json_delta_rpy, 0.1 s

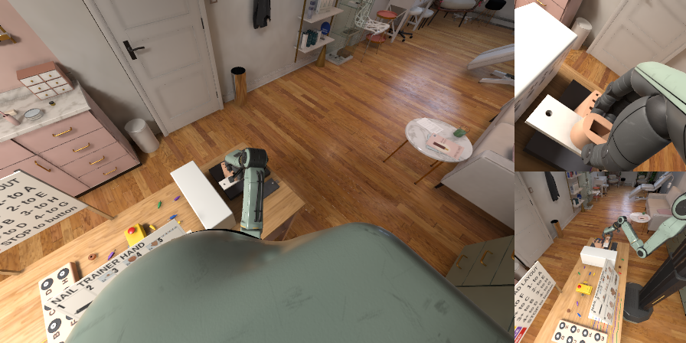R 514 -253 1062, 1 0 -100, 100 -1 1, 34, tips 20 28 149, 31 81 150, 8 81 150, -14 52 68. Base. Head -38 57. Camera 85 -44 1794, 43 -34 -84, -62 -79 0

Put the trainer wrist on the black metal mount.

{"arm": {"position": {"x": -10.7, "y": -18.4, "z": -11.8}, "grip": 0.17}}
